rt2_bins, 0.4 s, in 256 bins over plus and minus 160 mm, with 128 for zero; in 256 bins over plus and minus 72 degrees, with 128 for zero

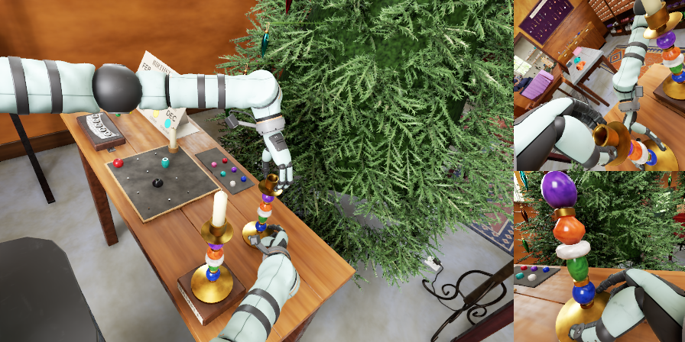R 579 -10 16, 2 80 -60, 100 -1 2, 38, tips 21 4 104, 18 74 106, 5 37 61. L 578 0 211, 0 0 -100, 0 100 0, 29, tips 12 -19 104, 20 -62 105, 5 -61 105. Base. Camera 172 -323 662, 56 52 -64, 76 -63 15

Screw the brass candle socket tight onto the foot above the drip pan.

0 128 128 128 128 128 128 144 128 128 128 128 128 128 128 128 128 128 129 128 129 128 145 156 128 129 128 128 129 128 128 128 128 128 128 128
